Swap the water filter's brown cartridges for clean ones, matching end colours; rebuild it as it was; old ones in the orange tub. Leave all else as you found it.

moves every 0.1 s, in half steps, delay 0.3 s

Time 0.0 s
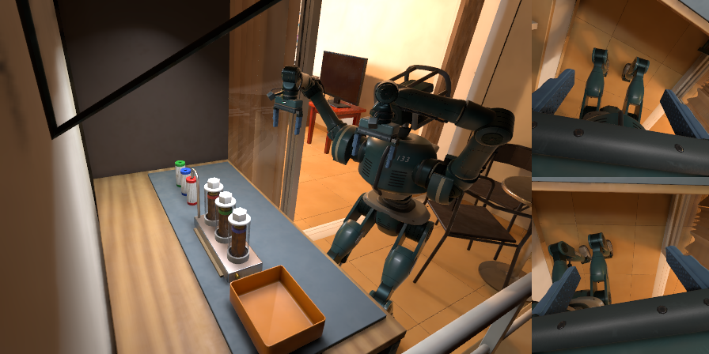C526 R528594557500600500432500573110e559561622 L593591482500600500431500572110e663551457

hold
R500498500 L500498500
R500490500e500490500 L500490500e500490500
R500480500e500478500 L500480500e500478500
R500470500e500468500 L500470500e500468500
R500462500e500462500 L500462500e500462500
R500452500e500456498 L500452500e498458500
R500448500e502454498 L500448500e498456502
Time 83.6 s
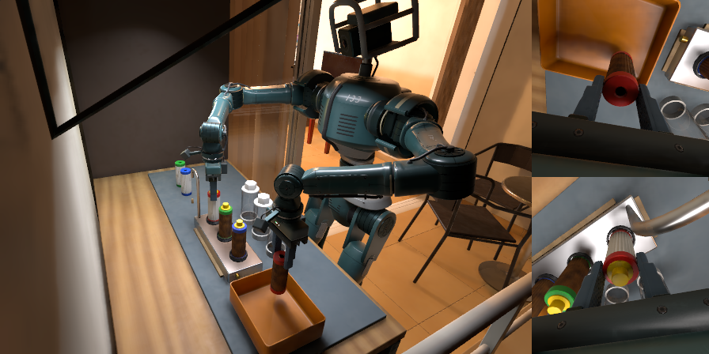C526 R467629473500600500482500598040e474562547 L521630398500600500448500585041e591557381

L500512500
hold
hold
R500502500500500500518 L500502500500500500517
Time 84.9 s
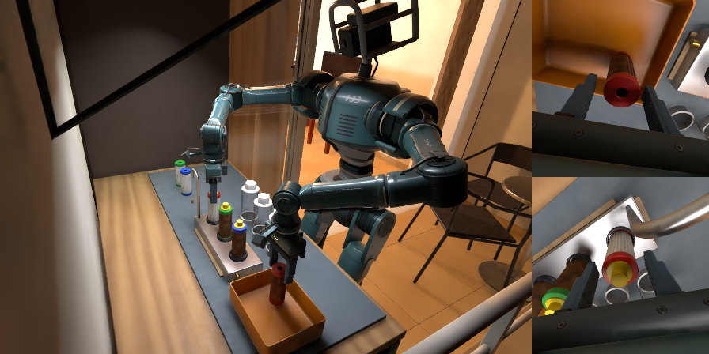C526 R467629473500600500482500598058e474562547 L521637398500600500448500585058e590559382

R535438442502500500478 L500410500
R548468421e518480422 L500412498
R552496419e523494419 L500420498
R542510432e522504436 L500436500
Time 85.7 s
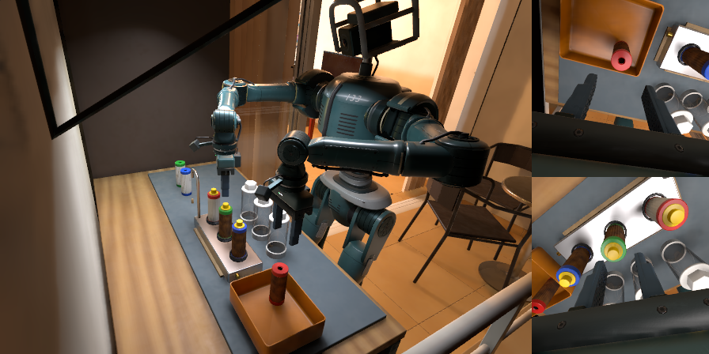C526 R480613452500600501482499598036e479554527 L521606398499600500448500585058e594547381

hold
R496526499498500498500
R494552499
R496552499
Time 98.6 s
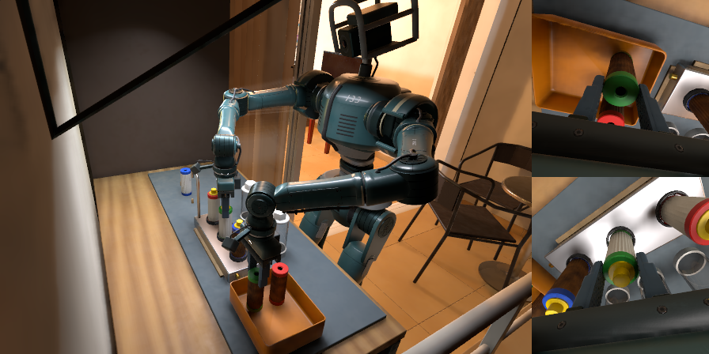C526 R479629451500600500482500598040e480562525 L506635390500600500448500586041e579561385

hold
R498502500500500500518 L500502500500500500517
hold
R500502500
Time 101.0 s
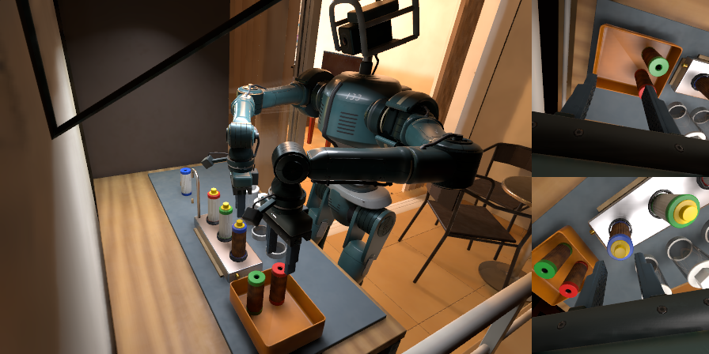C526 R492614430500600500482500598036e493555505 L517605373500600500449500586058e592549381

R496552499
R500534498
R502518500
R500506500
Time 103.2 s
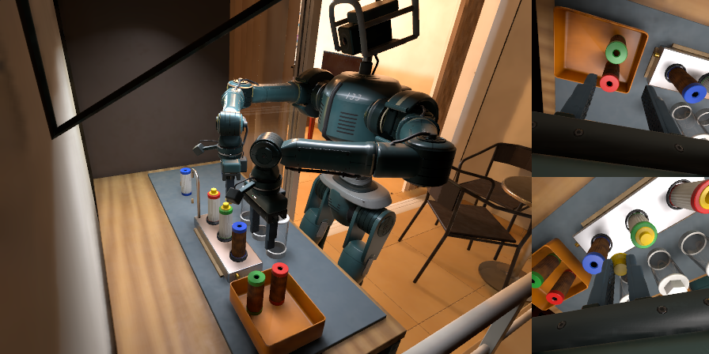C526 R482610444500600499482501598016e483553518 L506609397500600499448501586058e582550384

R443496596 L457512598
R444498594e484492590 L465512581
R444498594 L473510561e458506529
R444502594 L487506533
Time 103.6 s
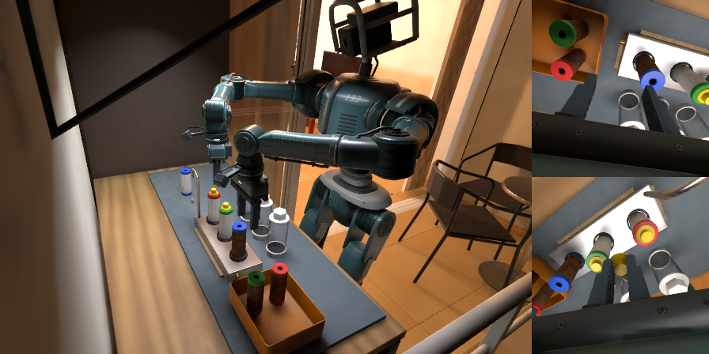C526 R470609465500600499482501598016e475552538 L497612419500600499448501586058e568551390

R445504596
R442500594
R443504596e510496575
R443508596 L500500500
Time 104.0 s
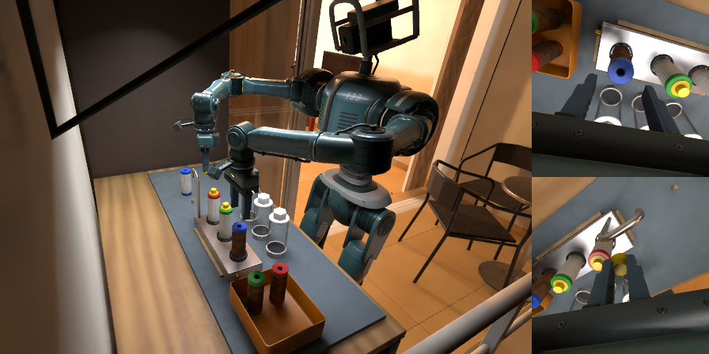C526 R456609488500600500482500598016e473552562 L492614430500600500448500586058e559552396

R444510592500500502500
R444514592
R444520592
R448530590
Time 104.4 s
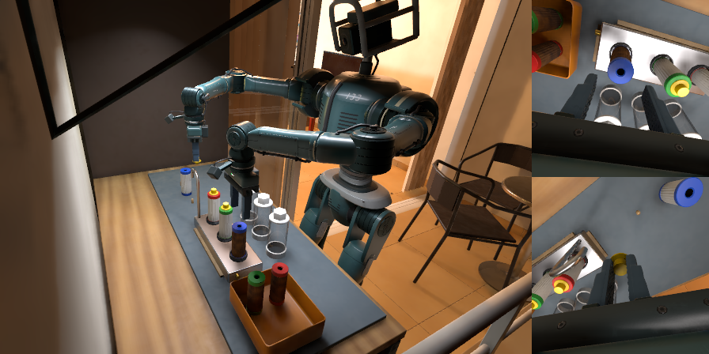C526 R446610506501600500482500598016e475552574 L492614430500600500448500586058e559552396

R452538581
R465546560
R478548536
R490532516
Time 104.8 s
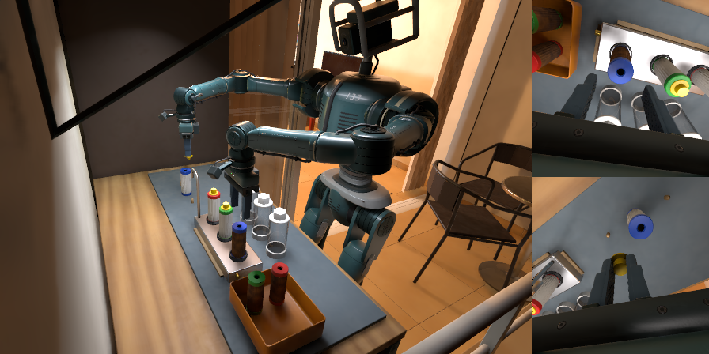C526 R434615525500600500482500598016e478554585 L492614430500600500448500586058e559552396

hold
hold
hold
R498518498 L502524500500498500500
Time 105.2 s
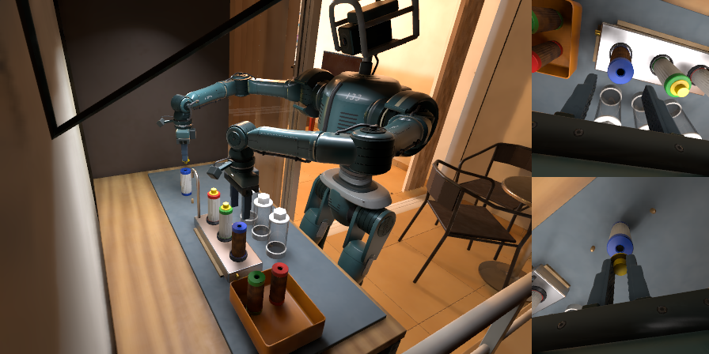C526 R430623532500600500482500598016e480558588 L492614430500600500448500586058e559552396

R496536499 L504550499
R496540499 L504562499
R498532500 L500556500
R500524500 L500544502
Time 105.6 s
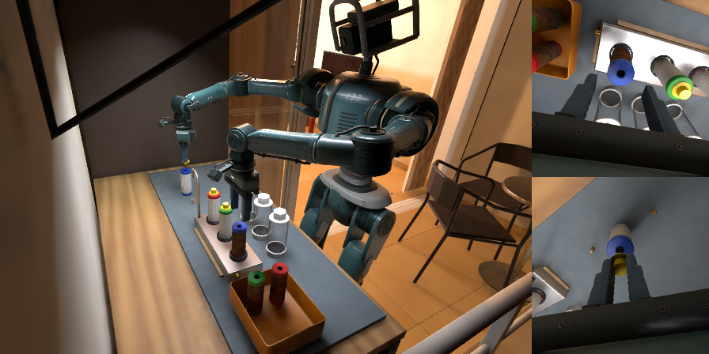C526 R430625532500600500482500598016e479558588 L493617430500600500448500585058e559553396

R500520500e497500494 L500530502
R500512500 L500514500
R500504500
hold
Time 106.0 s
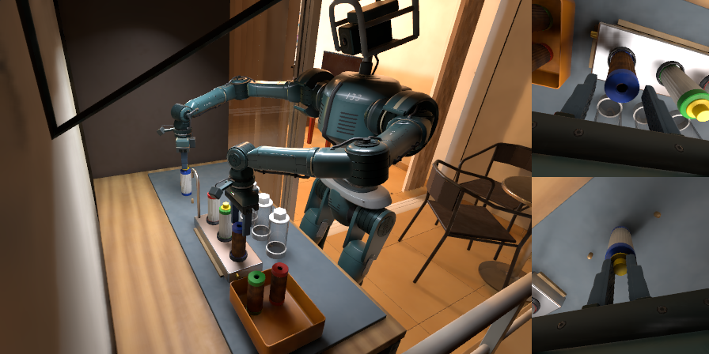C526 R429632532500600500482500598016e479561587 L493628430500600500448500585058e559558397

hold
R500500500500500500540
R500500500500500500540
R500500500500500500535
L500500500
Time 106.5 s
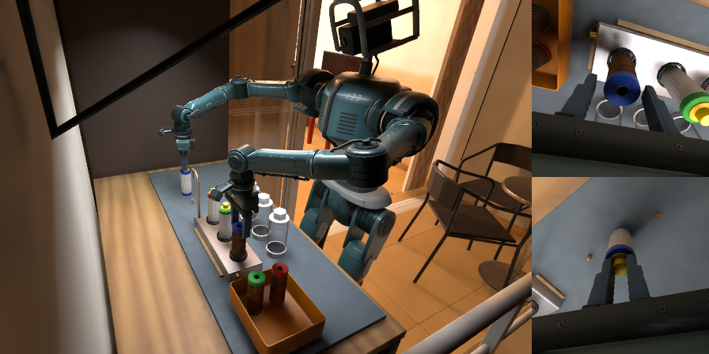C526 R429633532500600500482500598016e479560586 L493629430500600500448500585058e559559397

hold
hold
hold
hold
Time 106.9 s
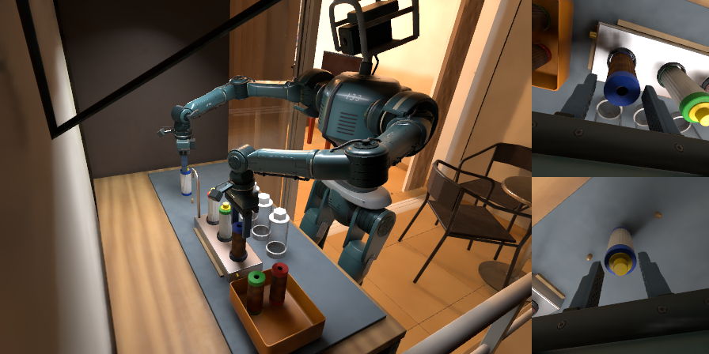C526 R429633532500600500482500598050e479560586 L493629430500600500448500585058e559559397

R500508500
R500520500
R500526500
R500522500
R500514500
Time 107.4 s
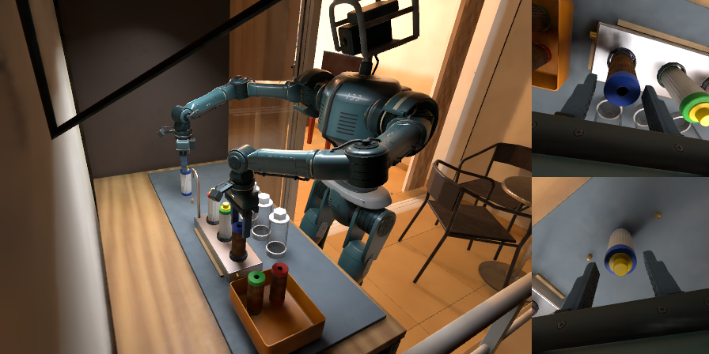C526 R429633532500600500482500598058e479561586 L493629430500600500448500585058e559559397

hold
hold
R500500500500500500460 L500500500502500500460
R500500500500500500460 L500500500502500500460
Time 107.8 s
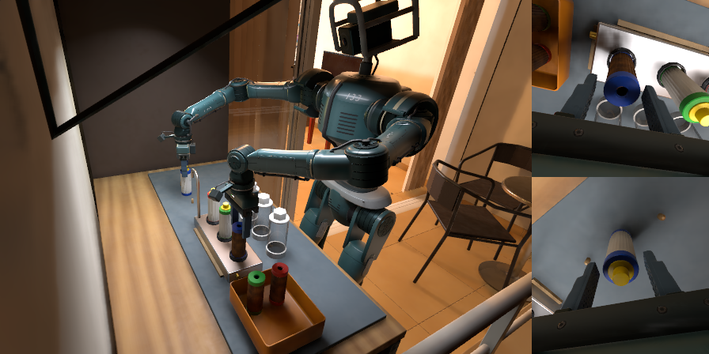C526 R429638532500600500482500598058e479562585 L493629430500600500448500585058e559559397

R500500500500500500460 L500500500500500500460
R500500500500500500460 L500500500500500500460
R500500500500500500490 L500500500500500500490
R500500500500500500490 L500500500500500500490
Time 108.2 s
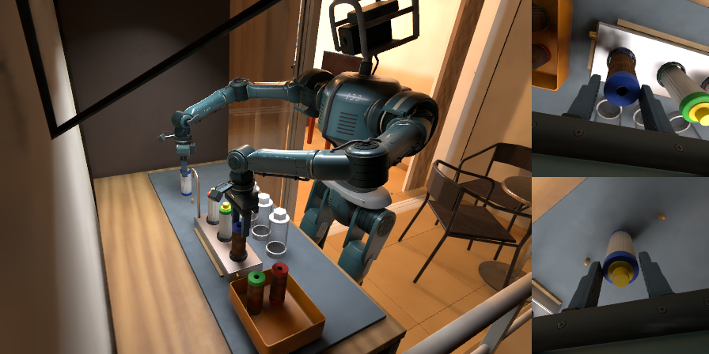C526 R429638532500600500482500598042e479562585 L493629430500600501448500585045e559560397

R500500500500500500490 L500500500500500500490
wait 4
R500468500 L500472500
R502434500 L500440498
R505408495 L503416493
R513398490 L510408484
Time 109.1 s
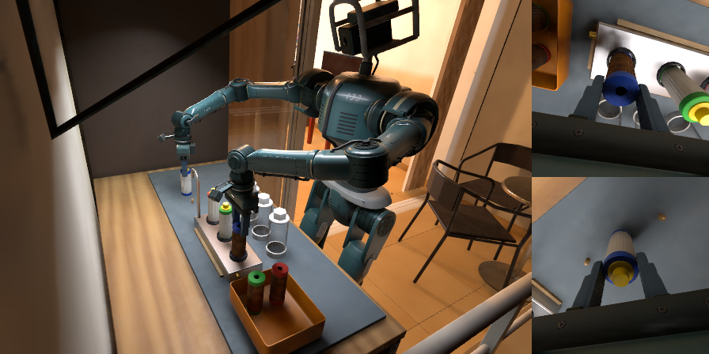C526 R429638532500600500482500598040e479562585 L493629430500600500448500585041e559560397

R519396483 L522422462
R530400471 L537446439e551470467
R540408459 L546474422e561482464
R548416448 L551492413
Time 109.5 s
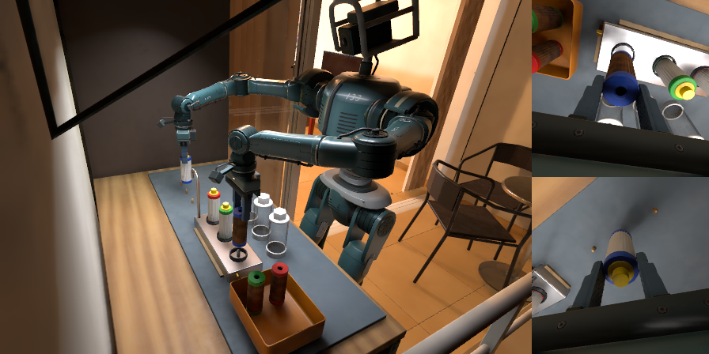C526 R431621531500600500482500598040e480556588 L494613428500600500448500585041e561552395

R555432440 L552500410
R562442431 L552500410
R565454425e487476458 L551500413
R564464421e486476450 L551500413
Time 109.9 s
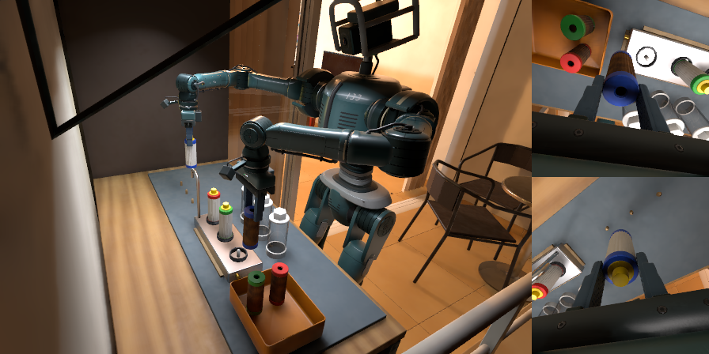C526 R439601523500600500482500598040e479550587 L503606413500600501448499585041e574548388

R563474417e487478443 L551500413
R565480412e487482435 L549500417
R562486411e488488427 L541500430
R560492409e491488422 L530498448
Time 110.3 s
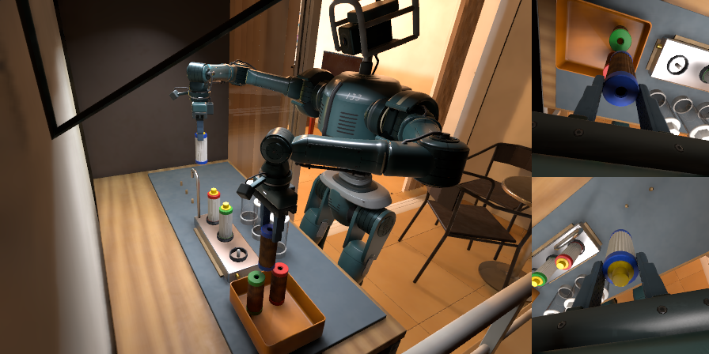C526 R452590508499600500482500598040e476545578 L514606394500600501448499585041e588549382

R558498407e496488414 L516500471
R556502406
R551504405
R549508405 L500498502
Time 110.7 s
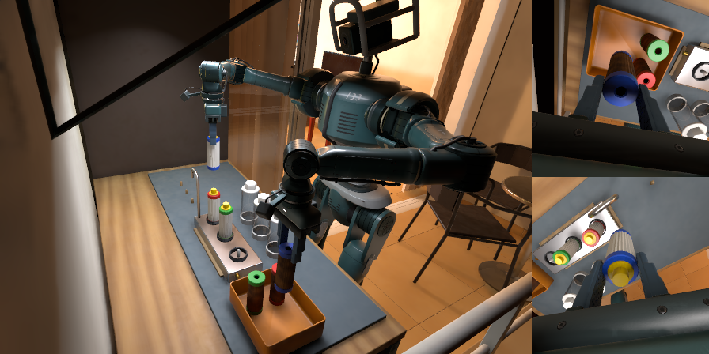C526 R466587489499600500482500598040e474541563 L522606379500600501448499585041e598550380

R547514403
R545520402
R539526402
R537534403
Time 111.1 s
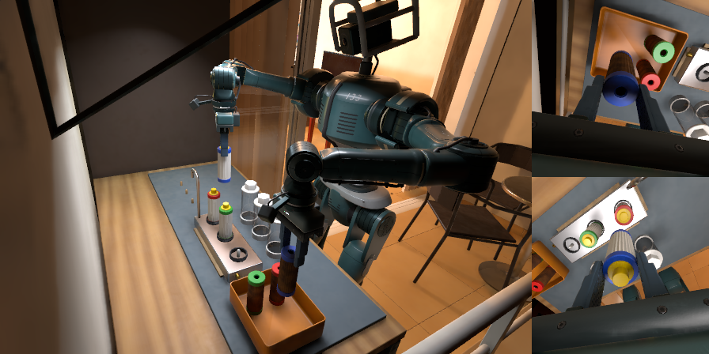C526 R477588468500600500482500598040e475540543 L523606378500600500448500585041e598550380

R534546409500500498500
R529558416
R519572430
R513582445
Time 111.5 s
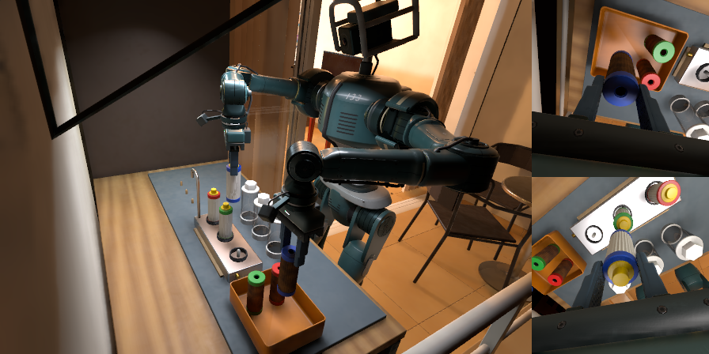C526 R486594447500600500482500598040e482543522 L523606378500600500448500585041e598550380

R507576468
R501564484
R497538494
hold
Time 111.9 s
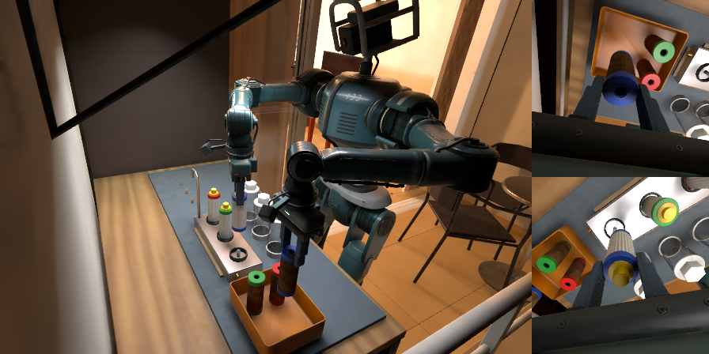C526 R491608431501600501483499598040e491551507 L523606378500600500448500585041e598550380

hold
hold
hold
R500520502 L489516492
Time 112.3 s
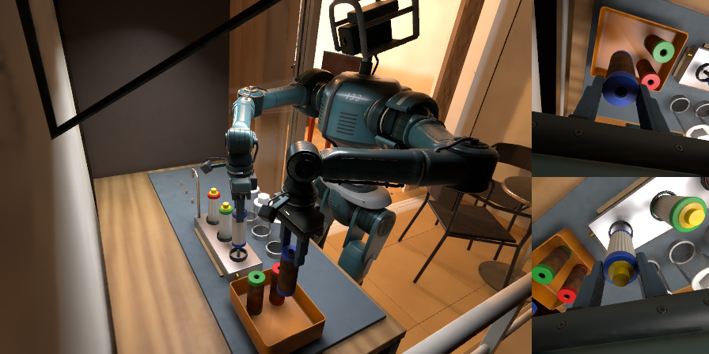C526 R491617429500600500482500598040e493556504 L523606378500600500448500585041e598550380

R500538502 L477538485
R500546500 L482566487
R500538498 L493584495498500500500
R502534500 L502592500
R500528500498500502500 L502582500e488524502
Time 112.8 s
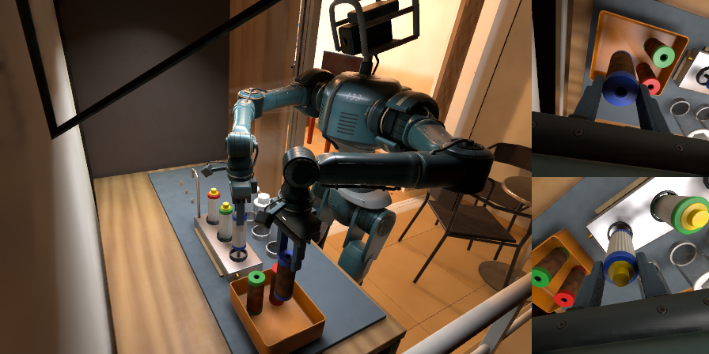C526 R492621430500600500482500598040e493558504 L521610376500600501448499585041e596551381

R500518500 L500568500
R498506502500500500500 L500550500
L502536502
L500524500
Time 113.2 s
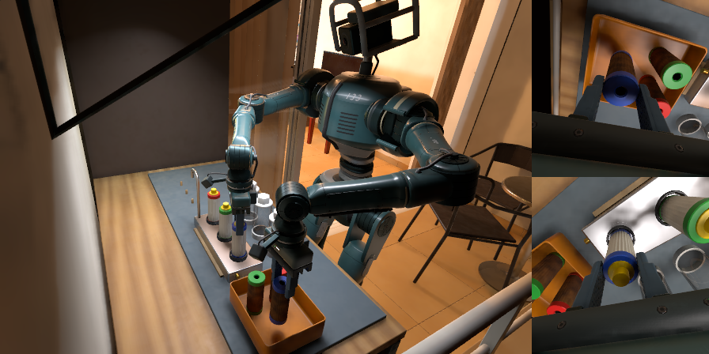C526 R492629429500600500482500598040e494562504 L520628375500600500448500585041e593558381

R500502500 L500512500
hold
L500502500
hold
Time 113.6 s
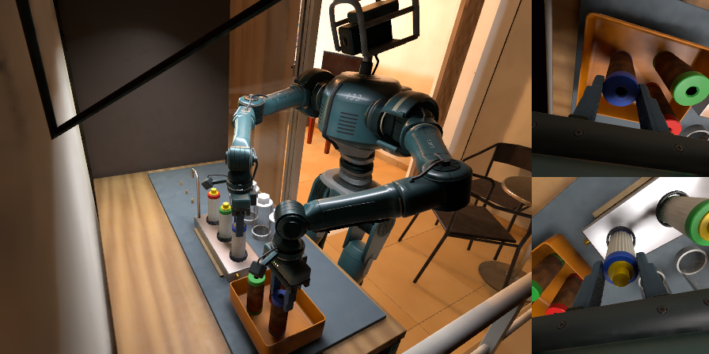C526 R491629429500600499482501598040e494563504 L520637375500600500448500585041e592561381

R500502502500500500518 L500502500500500500517
hold
hold
hold
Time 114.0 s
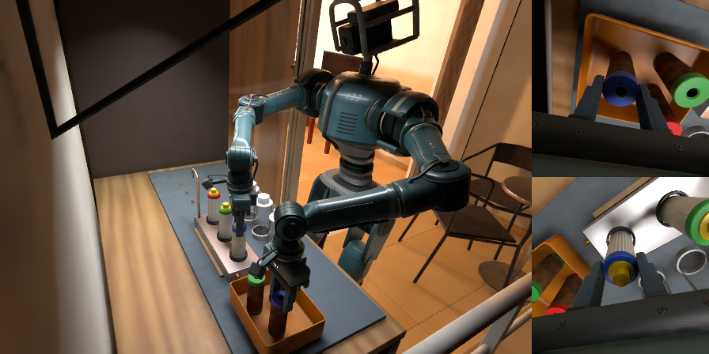C526 R492629429500600500482500598040e494563504 L520637375500600500448500585043e592561381

R500494498 L500496500
R500466498 L500478500
R501436504 L498456502500496500500
R502420524 L499436506500480500500
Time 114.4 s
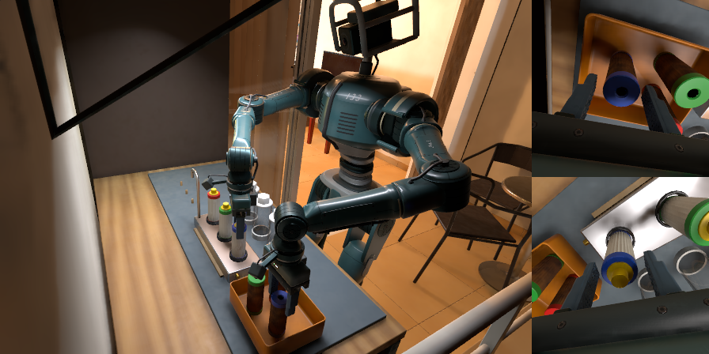C526 R491629429500600500482500598058e494563504 L520637375500600500448500585058e592561381

R504426548500500500497 L500428512500458500497
R505450578 L498426527500432500500
R507480604 L499432545500414500500
R508496614502500498500e448484602 L500448561500408498500e500476500
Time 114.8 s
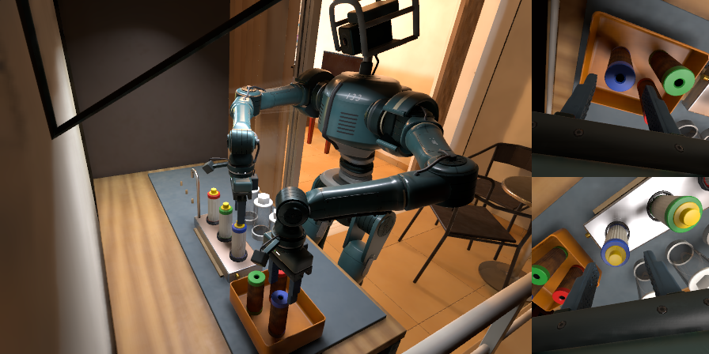C526 R492614434499600499482501598058e489554510 L520625377500600500435500576056e594557381

R511500616 L502462573500404500500e498480500
R511502616 L501480579500404500500e494488501
R511502616 L501490581500406500500e486494502
R508502614 L502496585500406500500e481494505
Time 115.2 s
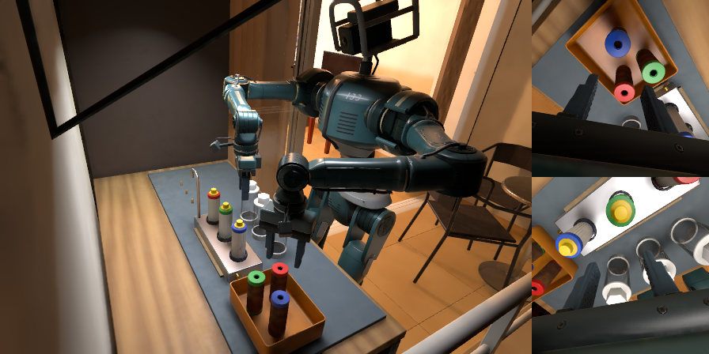C526 R493612454499600499482501598055e479551525 L520614387500600500404500530055e595553381

R510502610 L502500585500406500500
R509502594e496498586 L501500583500404500500
R505498570 L499496583502404500500
R504502540 L501502583502406500500
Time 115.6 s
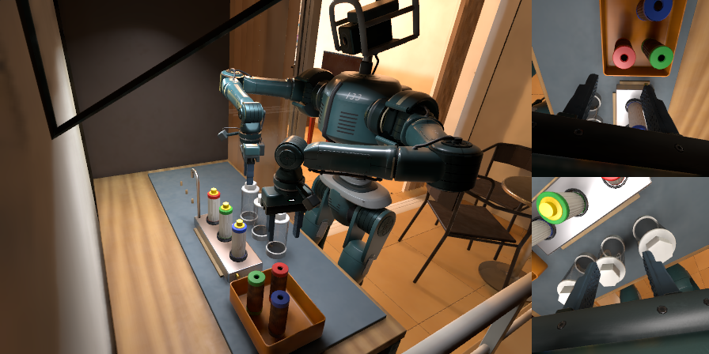C526 R496612481500600499482501598055e473550553 L520612406500600499411500454055e591551382

R502504514 L501504583500406500500
L501500583500404500500
L501498583500404500500
L501500579500406500500
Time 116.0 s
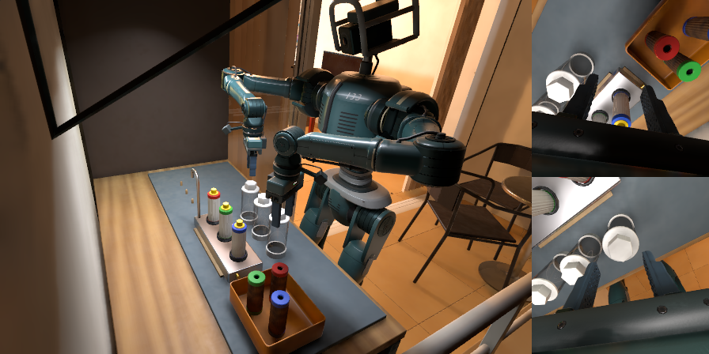C526 R497612490500600499482501598055e473549562 L521612422500600500454500411055e585550383

L499500571500410500500
L499500559500422500500
L501500544500442500500e472492515
L502500526500466500500
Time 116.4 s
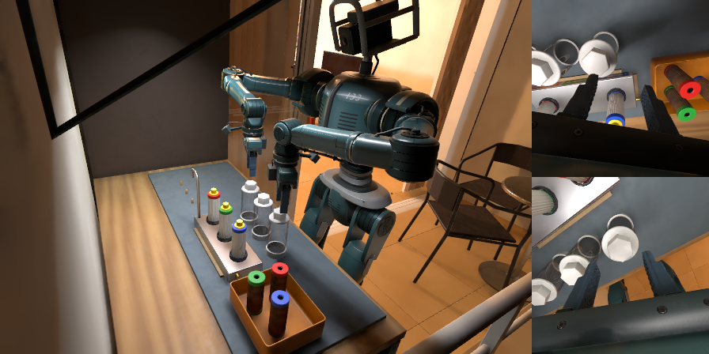C526 R497612490500600500482500598055e473549562 L521612439500600500521500402055e575550387

hold
hold
hold
R500524500 L500524500
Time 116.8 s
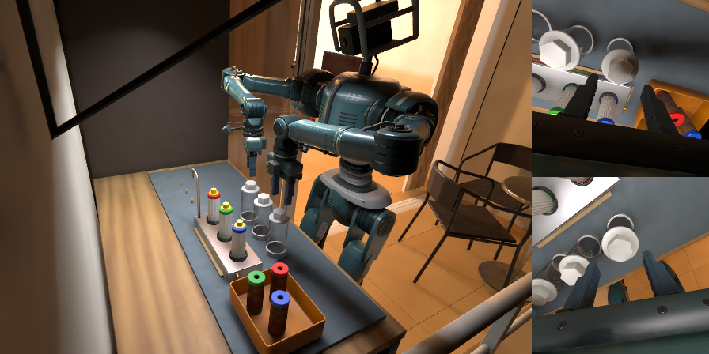C526 R497612490500600500482500598055e473549562 L521612447500600500554500416055e569549390

R500546500 L500546500
R498556500 L500558500
R500552500 L498552500
R502542502 L500542500
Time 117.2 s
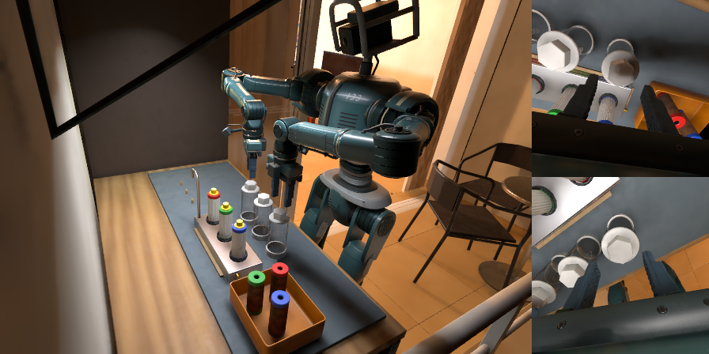C526 R497615490500600500482500598055e473550562 L521615447500600500554500416055e569550390

R500528500 L500528500500500502500
R500514500
R500504500
L500500500
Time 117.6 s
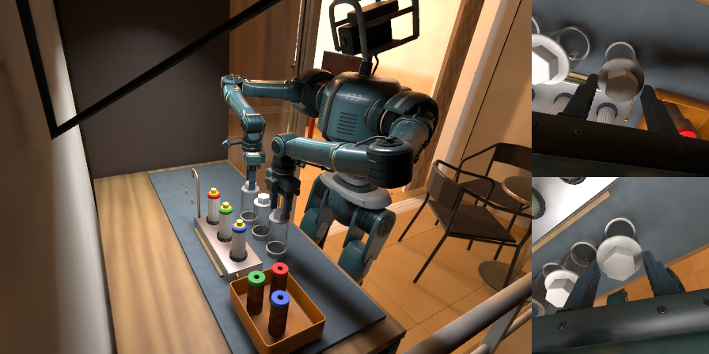C526 R497625490500600500482500598055e473556561 L521625447500600500554500416055e568555391

R500498500500500500460 L500500500500500500460
R500500500500500500460 L500500500500500500460
R500500500500500500460 L500500500500500500460
R500500500500500500460 L500500500500500500460
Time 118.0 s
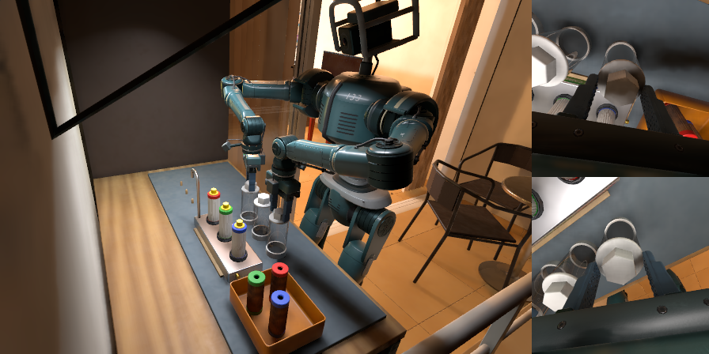C526 R497626490500600500482500598055e473557561 L521626447500600500554500416055e568556390

R500500500500500500464 L500500500500500500463
hold
hold
hold
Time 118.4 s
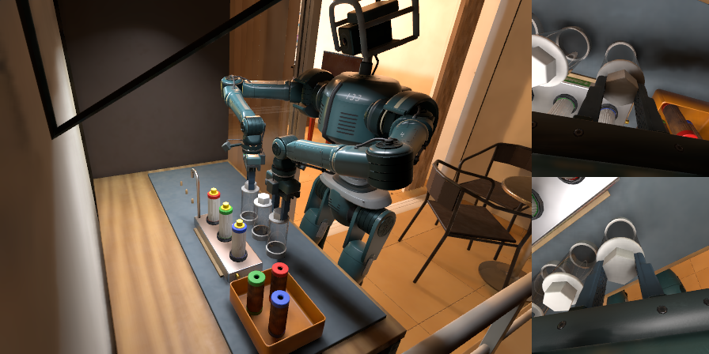C526 R497626490500600500482500598035e473557561 L521626447500600500554500416035e568556390

R500470500 L500472500
R498440500500498500500 L498440500500498500500
R498414498500488500500e501450506 L498414498500480500500
R496404499500474500500 L497404496500458500500
R491396493500458502500 L491396493500436500500
R484398490500446500500 L485398492500420500500
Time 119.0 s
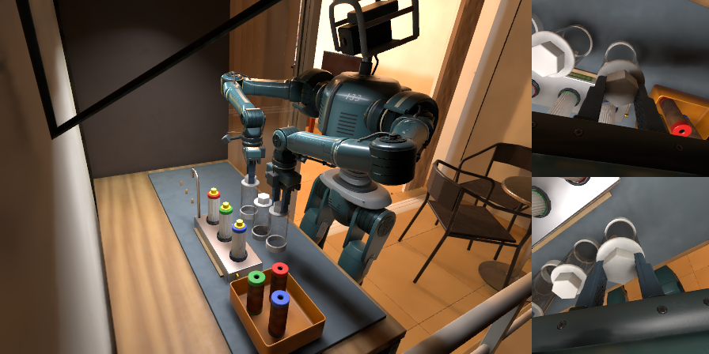C526 R496616490500600500479500598035e473551562 L521615447500600500559500419035e569551390

R473400484500442500500 L473400486500412500500e502444510
R462412478500442500500 L464410478500410498500e496446515
R446432466498442500500 L444430467500410498500e489458518
R428450455498444500500 L428450455500410500500
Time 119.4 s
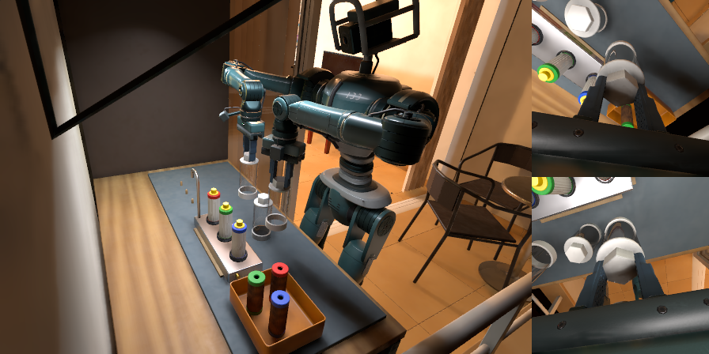C526 R494596489500600500450500586035e474543562 L518596446499600500589501455035e570543390

R419476450500454502500 L419478450498412500500
R419494450498464502500 L419494450498414500500
R430502459498480502500e502502463 L432500458498428500500
R446502468e503498469 L448500468498446502500
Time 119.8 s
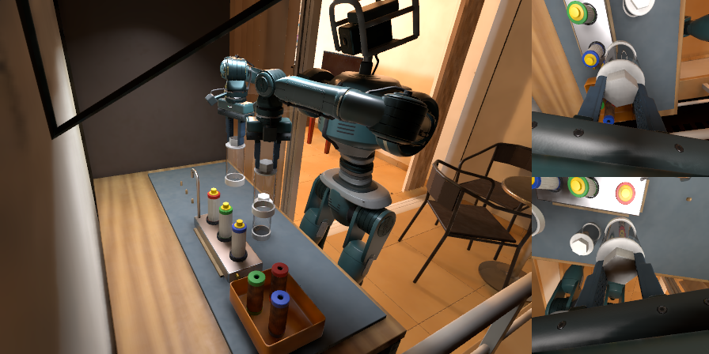C526 R481583481501600500420500559035e474539557 L506583438500600501598499520035e568534394

R470500480e503496479 L470500480498470502500
hold
hold
R500498502500500500500 L502500502
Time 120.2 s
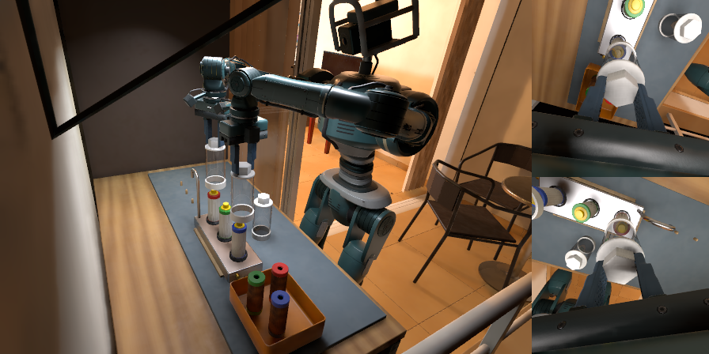C526 R468582473500600500413500549035e475539548 L492582430500600500578500563035e561533399

hold
R500504500 L500504500
R500528500 L500528500
R500554500 L500554500
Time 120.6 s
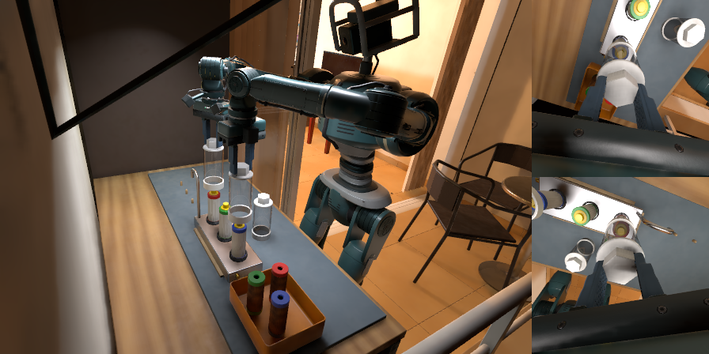C526 R467582473500600500413500549035e475539547 L492582430500600500577500564035e561533399

R500572500 L502572500
R500580500 L502580500
R500580500 L500580502
R502578500 L500580502
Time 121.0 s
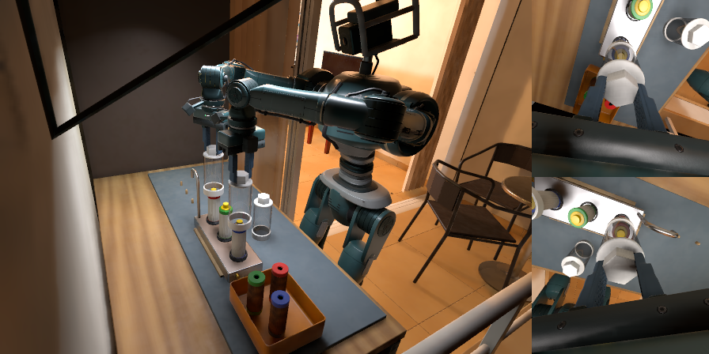C526 R467590473500600500413500549035e474542547 L492590430500600500577500564035e560536398

R502568502 L500566502
R502552502 L502552500
R500536500 L502536500
R500528500 L500526502
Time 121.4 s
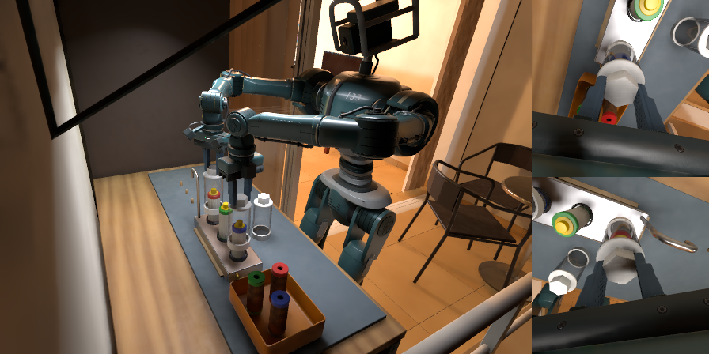C526 R467607473500600500413500549035e473550548 L492607430500600500577500564035e559544397

R500514500 L500514500
hold
hold
R500512502500542498500 L500502502502544500500
